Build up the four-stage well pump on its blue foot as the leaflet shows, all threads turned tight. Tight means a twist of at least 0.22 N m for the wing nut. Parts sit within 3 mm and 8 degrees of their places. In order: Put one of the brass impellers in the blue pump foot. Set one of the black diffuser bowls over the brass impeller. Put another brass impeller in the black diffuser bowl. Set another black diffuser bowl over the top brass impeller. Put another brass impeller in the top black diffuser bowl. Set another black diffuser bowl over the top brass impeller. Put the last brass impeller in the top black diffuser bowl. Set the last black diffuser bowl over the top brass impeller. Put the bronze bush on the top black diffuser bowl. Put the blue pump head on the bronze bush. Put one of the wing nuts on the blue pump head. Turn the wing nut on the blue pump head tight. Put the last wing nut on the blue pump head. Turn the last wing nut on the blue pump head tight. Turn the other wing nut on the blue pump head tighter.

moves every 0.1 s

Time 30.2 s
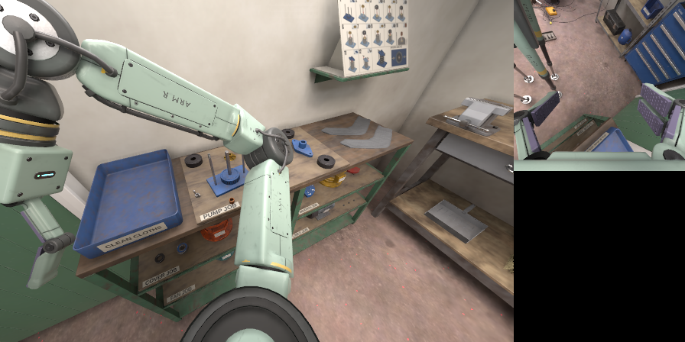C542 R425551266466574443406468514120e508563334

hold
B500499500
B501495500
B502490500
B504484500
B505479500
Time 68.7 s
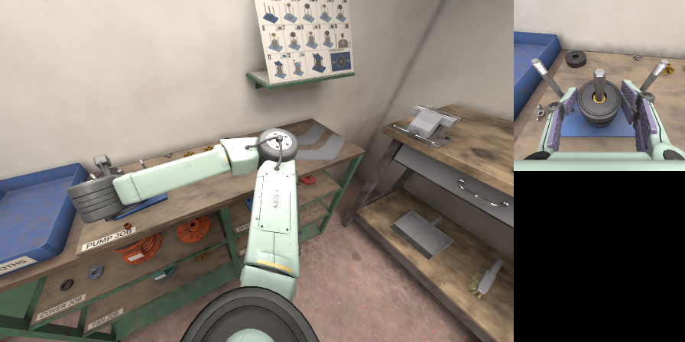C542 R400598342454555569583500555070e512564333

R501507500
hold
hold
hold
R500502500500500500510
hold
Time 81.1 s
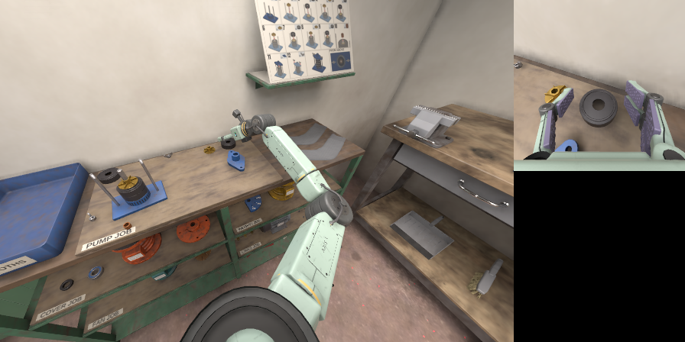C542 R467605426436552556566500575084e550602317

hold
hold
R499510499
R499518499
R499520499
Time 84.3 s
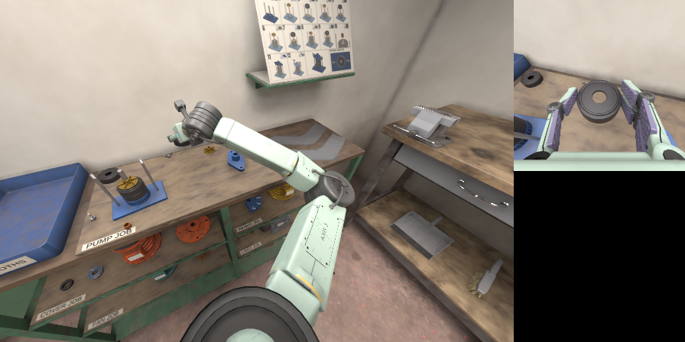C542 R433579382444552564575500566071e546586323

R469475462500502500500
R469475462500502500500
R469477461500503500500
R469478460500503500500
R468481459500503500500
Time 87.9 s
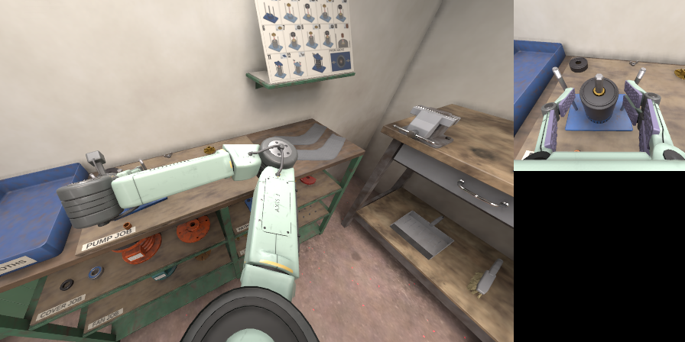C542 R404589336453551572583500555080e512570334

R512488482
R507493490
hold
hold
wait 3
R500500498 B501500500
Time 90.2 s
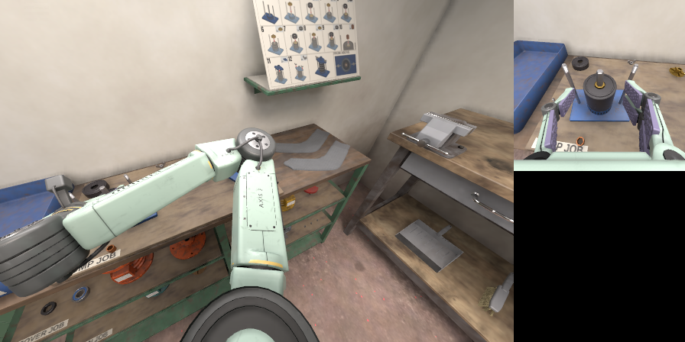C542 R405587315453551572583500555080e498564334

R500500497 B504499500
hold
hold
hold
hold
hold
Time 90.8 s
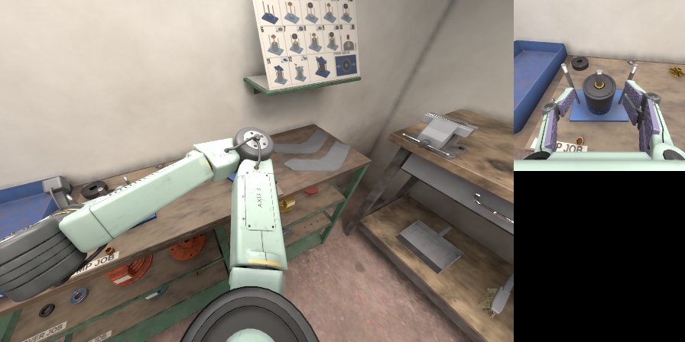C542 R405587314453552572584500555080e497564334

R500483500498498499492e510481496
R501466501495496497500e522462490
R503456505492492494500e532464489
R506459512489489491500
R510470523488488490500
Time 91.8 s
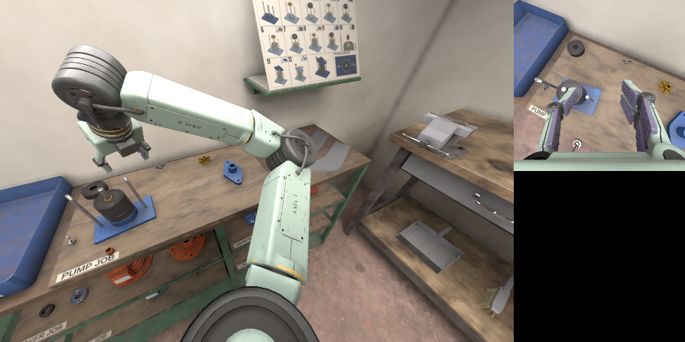C542 R417570339456584533560501580072e521563332

R523519549492489488500e507516501
R524521549493489488500e504512501
R524523549494489488500e504501499
R523523548495490488500e502491498
R523522548495490488500e497490499
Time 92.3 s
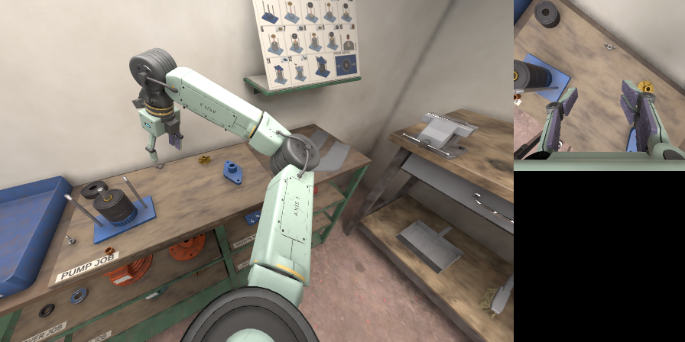C542 R429581364470595514543501590072e523566332

R523523549495490488500e491485500
R523525549496490487500e485487501
R523525548497490487500
R522529546497490487500e475494503
R519531541498490487500e472493503
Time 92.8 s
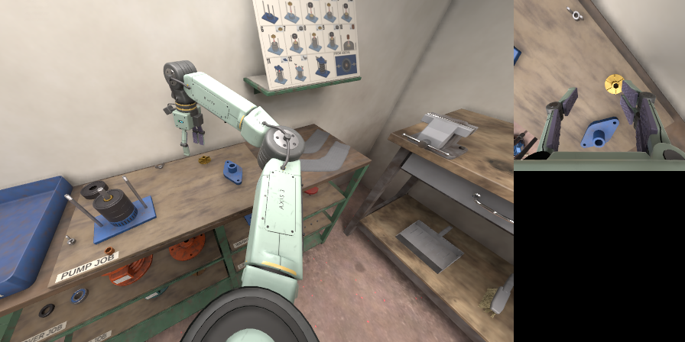C542 R440594387488599502528502596072e514562333

R514529530500492489500
R508526518500494492500
R504516508
R501505502501499498500
R500500500
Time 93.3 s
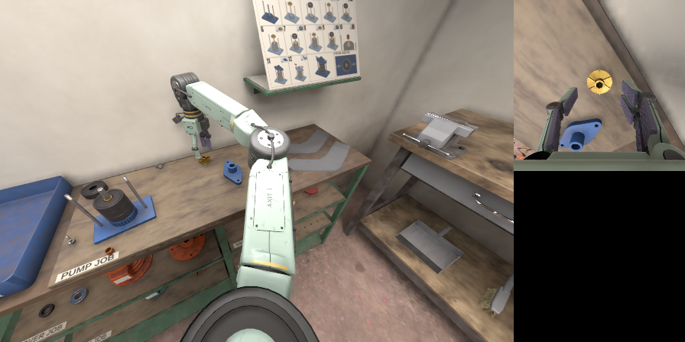C542 R444604396500600500519500598072e507563334

hold
hold
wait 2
R498509501500499500460
R498518501500499500460
R498521501500499500460
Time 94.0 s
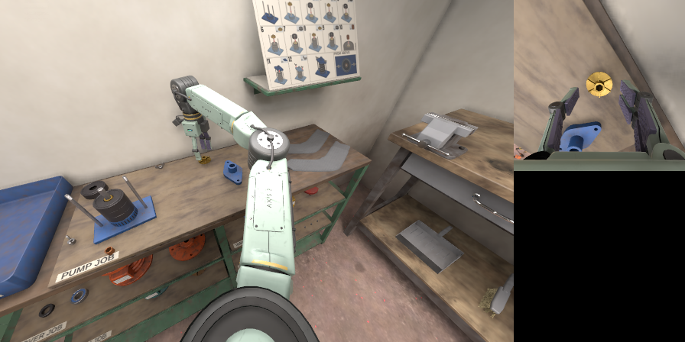C542 R444608396500600500519500598064e507564334

R500515500500500500460
R500507500500500500460
R500503500500500500462
hold
hold
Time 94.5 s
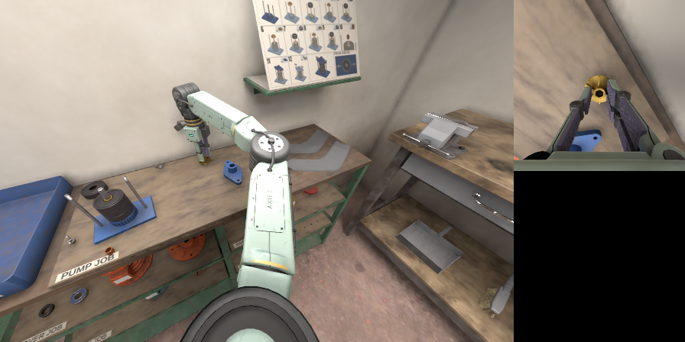C542 R444612396500600500518500598020e508566334

hold
hold
hold
hold
R495486493
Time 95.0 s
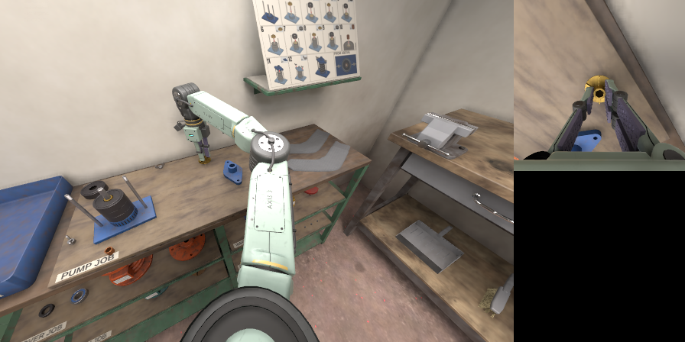C542 R444612396500600500518500598018e508566334

R490473484500501500500
R483466472500502500500
R478467465500502500500
R475467460500502500500e498476494
R475467459499503500500e495471492
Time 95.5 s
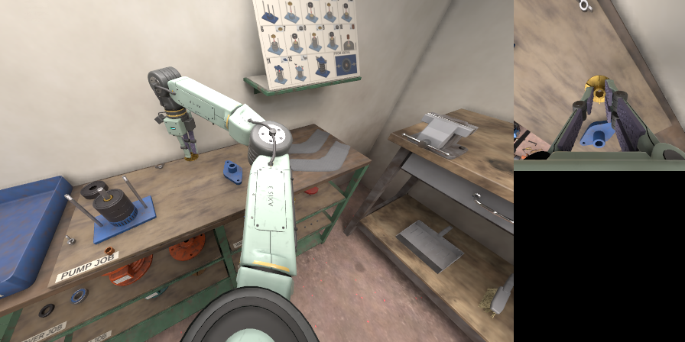C542 R436598384500600501521499598018e507557332

R475467459499503500500e492473492
R474468460499503500500
R474468460
R475468460500502500500
R475469460500503500500
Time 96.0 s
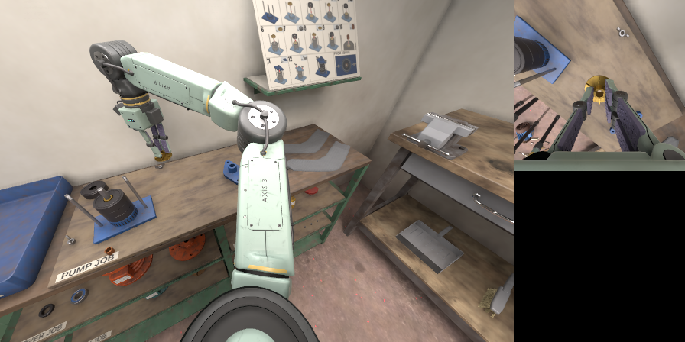C542 R421579361500600501526499597018e502545329

R475470460499503500500
R474471459499503500500e479487493
R474473459500503500500e477489493
R473476457500503500500
R472481456500503500500
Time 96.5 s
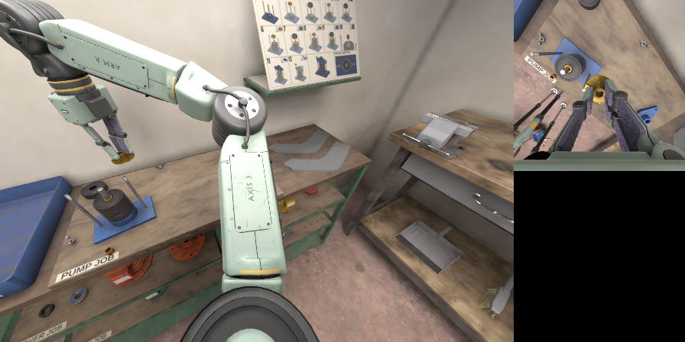C542 R408565339501600501531499595018e490538325

R474494458499504500500
R478508464499504500500
R485520477499503500500
R493524490500502501500
R498517497
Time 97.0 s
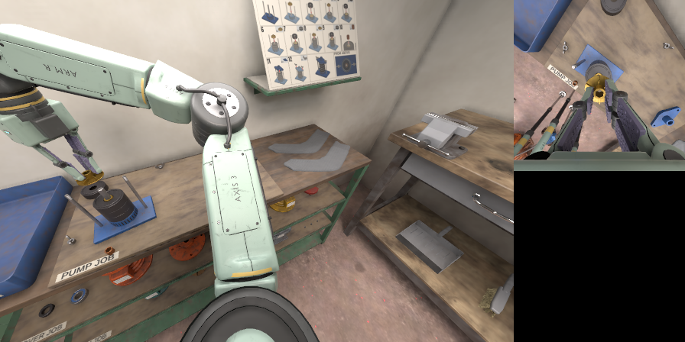C542 R398569324501600501536499593018e484537323

hold
R501500500
hold
hold
hold
hold
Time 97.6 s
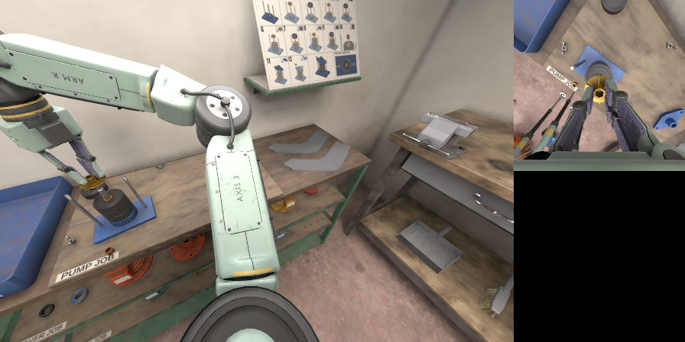C542 R399571324500600501537500593018e485538324

R499509501
R498518501500499499500
R498520501
R499518500
R500520499
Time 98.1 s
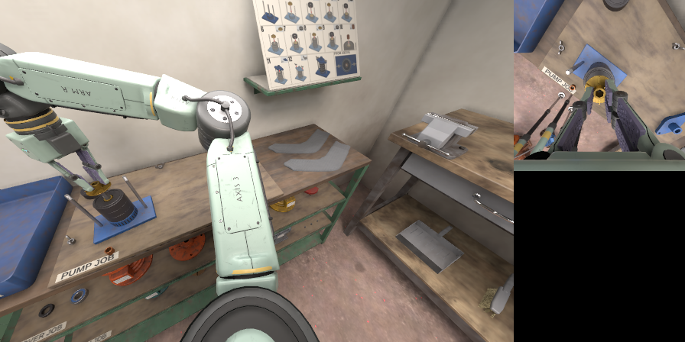C542 R398578324501600500536499593018e484541325

R501526500
R500530501
R500530501
R500522501
R500513501
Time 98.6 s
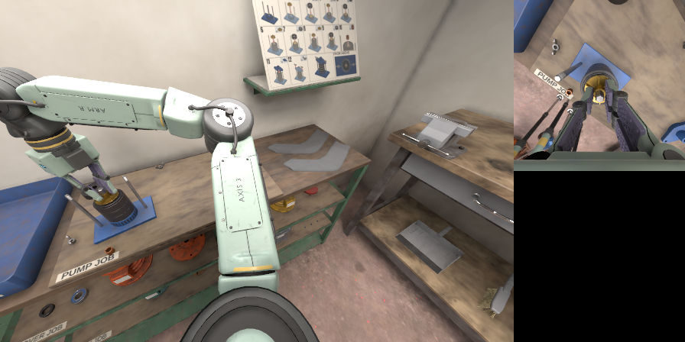C542 R398587324500600501536499593018e486544328

R500505501
R500500501
R500499501
hold
hold
R500498501500500500540
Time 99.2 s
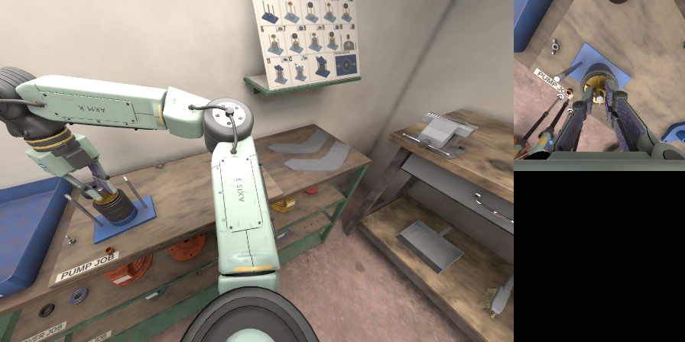C542 R398587324501600500536499593018e486544327

R500498501500500500540
R500497501500500500540
R499495500500500500540
R499482499500499501540
R500468500501498503540
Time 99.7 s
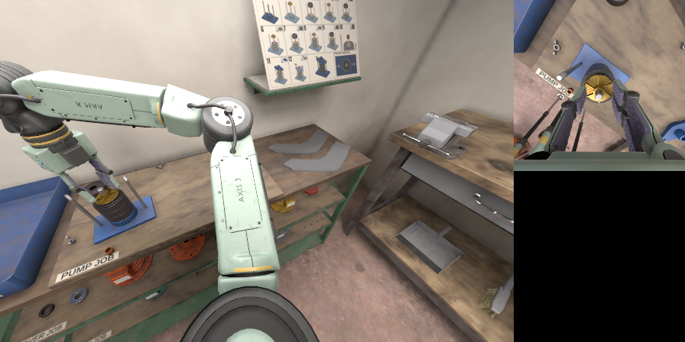C542 R398583324500600500535499594047e486543326

R499463501502497506537
R495468503503495509500
R486482509504492512500
R477496516504490514500
R470510521504490516500
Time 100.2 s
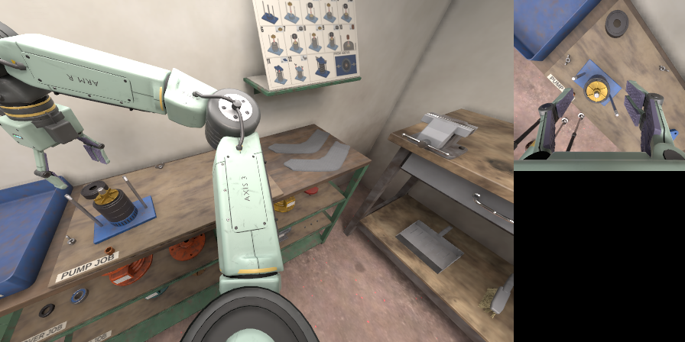C542 R393570328483598505525499597084e488540326

R466517523503490516500
R463521525503489517500
R462523525502489517500
R463526525502490518500
R464527524501490518500
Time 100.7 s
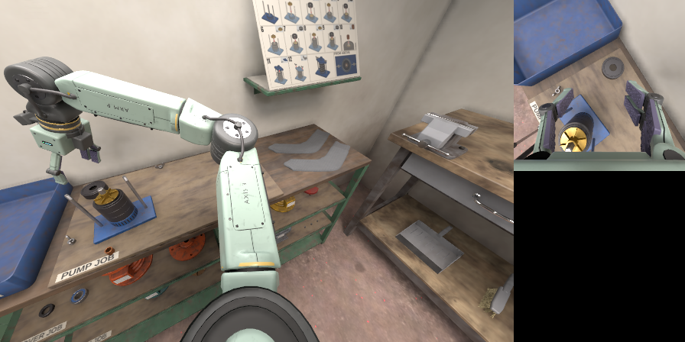C542 R374581340454589503506500600084e487556332

R466529523500490517500
R468531521500490517500
R472536519499490518500
R476538515499490517500
R484536510499492514500
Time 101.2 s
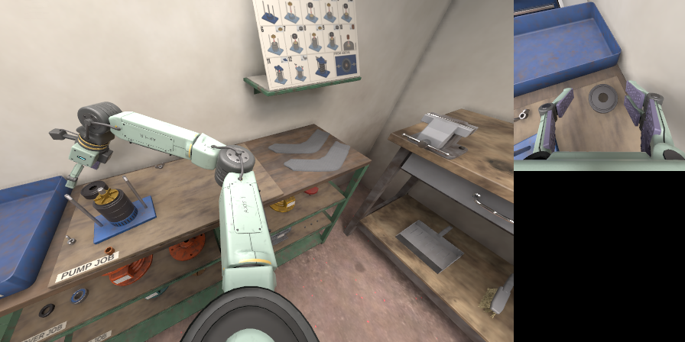C542 R359597350431572491488500599084e485579335

R491529504499494511500
R497518502
hold
hold
hold
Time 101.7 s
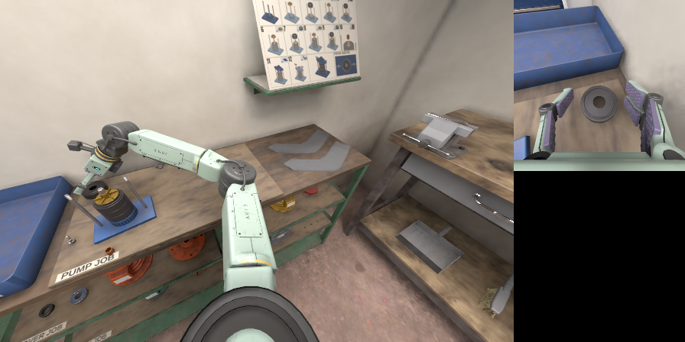C542 R357605352425565487482499598084e487589335

hold
R500510499499500500500
R499518498
R499520499
R499513500
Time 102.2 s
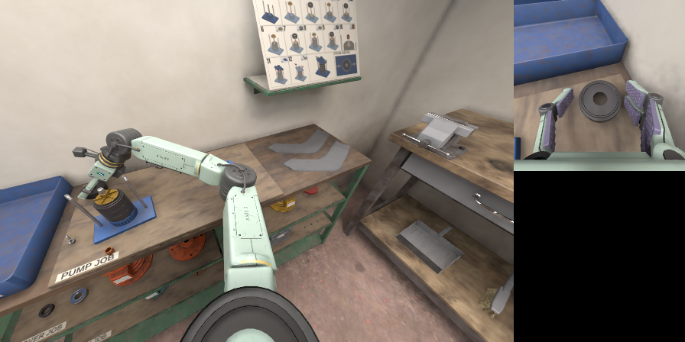C542 R356611351425564486482500598084e487592334

R500507500e499508499
hold
hold
hold
hold
hold
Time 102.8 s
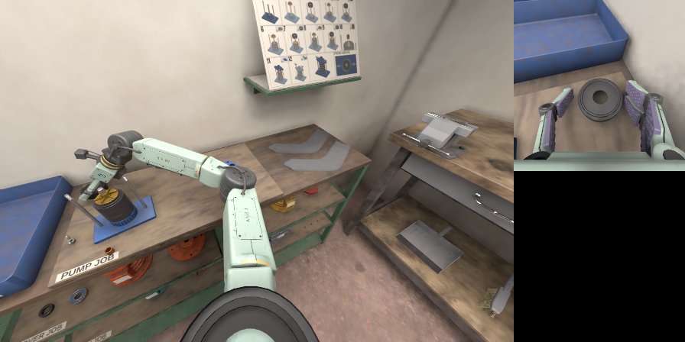C542 R356613351425564486482500598084e487594334

R500500500500499501477
hold
R500500500500500500500
R500500500
hold
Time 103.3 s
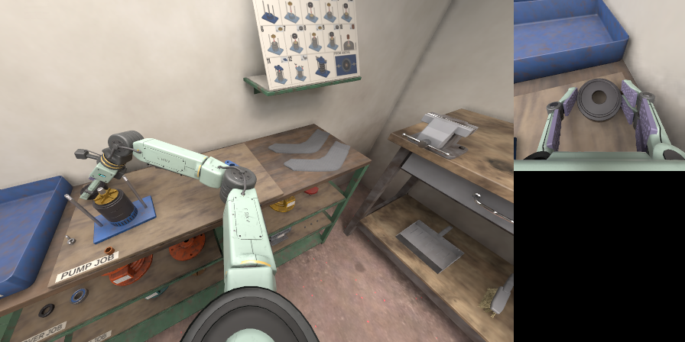C542 R356612351425564486482500598071e487594334

hold
hold
hold
R500491500
R500474500500499500500
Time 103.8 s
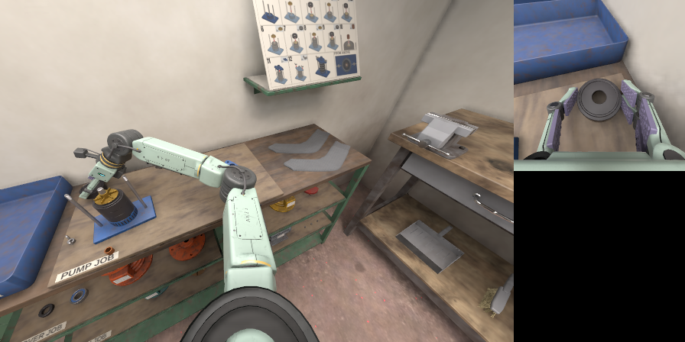C542 R356610351425564486482500598070e487593334

R503457498500497500500
R509449494500495500500
R519449488500494500500
R530456481500494500500
R538461476500494500500
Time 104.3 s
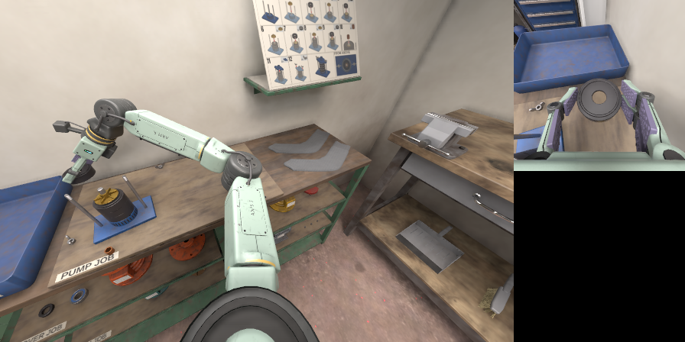C542 R366586345426564480474500596070e490582336

R542468474500493499500
R544471472499493499500
R546474471499493499500
R547476471499494500500
R547480471499493500500
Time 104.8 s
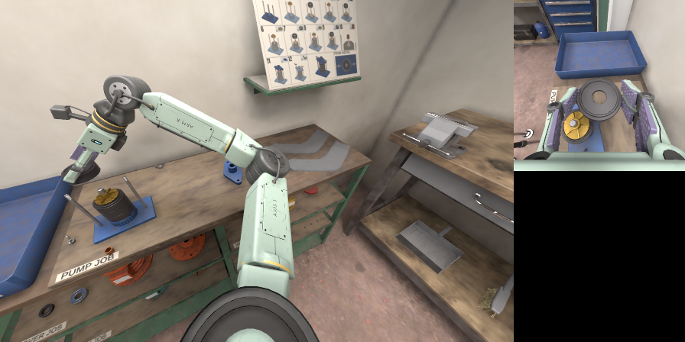C542 R389572331429564473464500593070e508578336

R540489475500494500500
R529501482500495499500
R516508490499496499500
R507506496
R502502499
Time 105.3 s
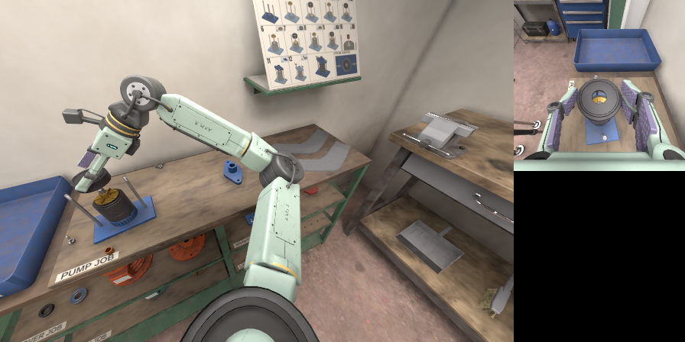C542 R400572324431565467457500590070e517581334

hold
hold
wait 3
R499514501
R498528501500500501500
R499534501
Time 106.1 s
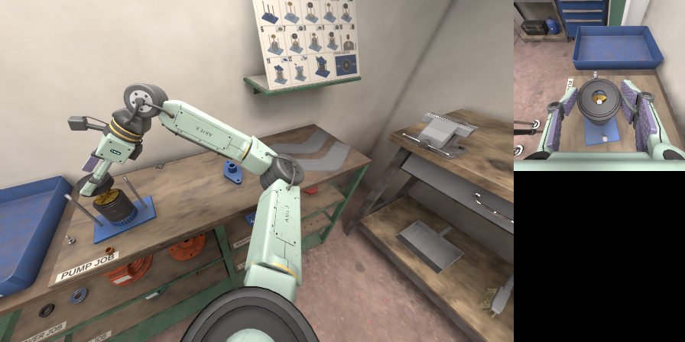C542 R399577324431564467457500591070e518585334

R500530501
R500522500
R500516500e501514498
Re500508499
hold
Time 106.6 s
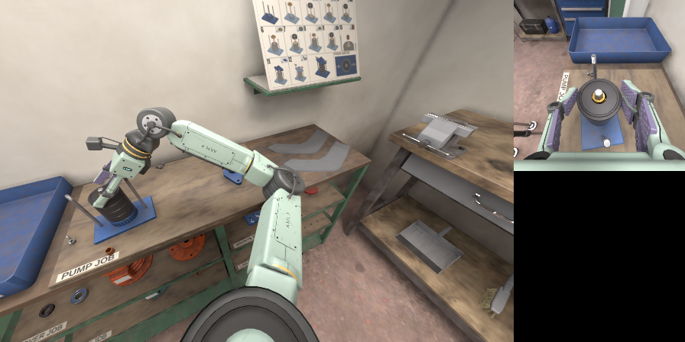C542 R399588324430564467458500591070e520593333

R500502500
hold
R500502500500499499510
hold
R500500500500500500500
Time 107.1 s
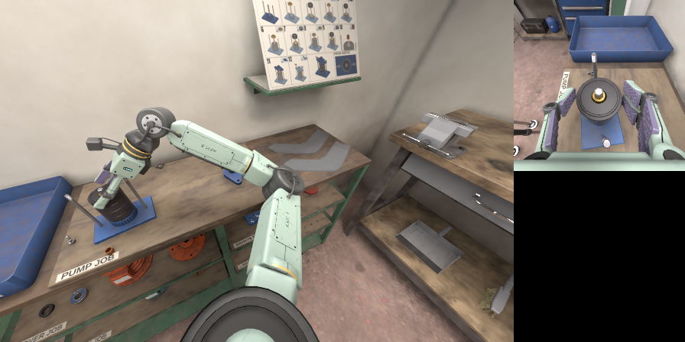C542 R399588324431564467457500590080e519593333

R500498500
R500495500
R500484499500501499500
R500472495501503498500
R501467482503508493500
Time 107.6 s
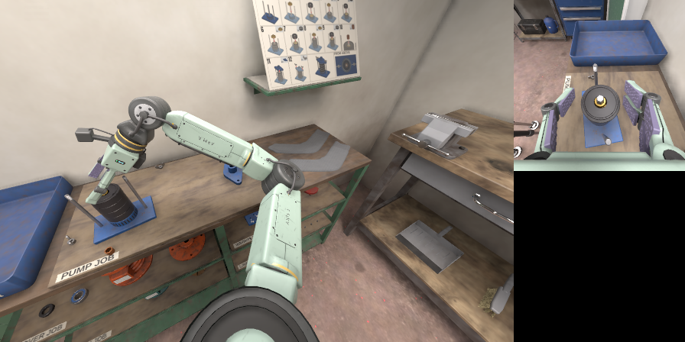C542 R399580323431566470460500592080e519588334

R502471470505514488500
R503480464505519484500
R504491466504520483500
R504502470503520483500
R503510473502521482500
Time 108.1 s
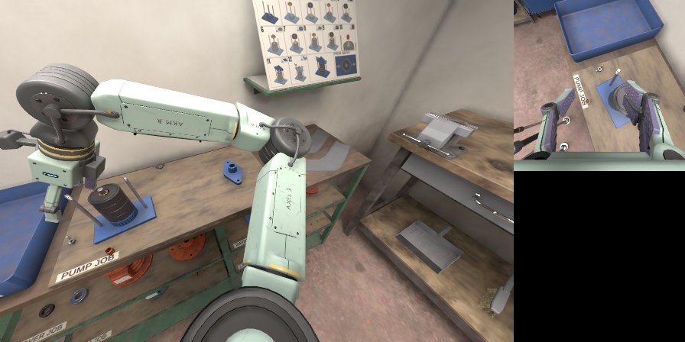C542 R401574306448585497493500600080e516556331

R502519478500522481500e470463492
R503526482498522481500e459489500
R503534487496522481500e457503504
R502540490495523481500e461500501
R502546493494522481500e467497498
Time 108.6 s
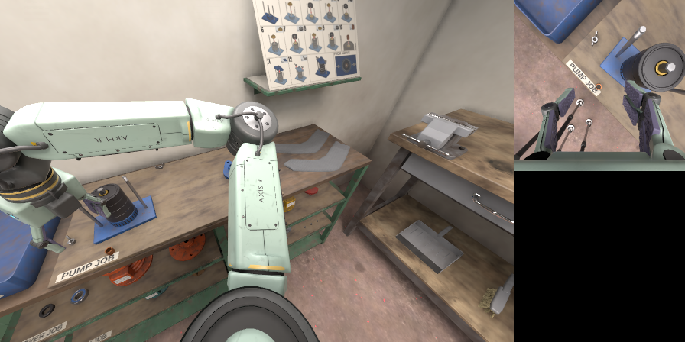C542 R402591298481598506533501594080e497547329

R502548496494521483500e471503499
R502542499494517486500
R501530499495512491500
R500515499497506495500
R500506500499503498500
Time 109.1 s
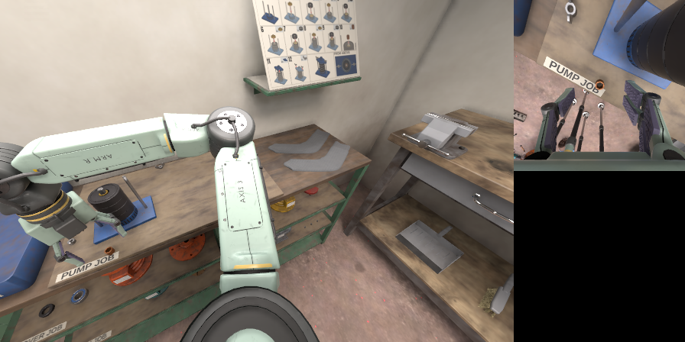C542 R403607297500600500553500585080e487549329

hold
hold
hold
R499509500500499501460
R499517501500499501460
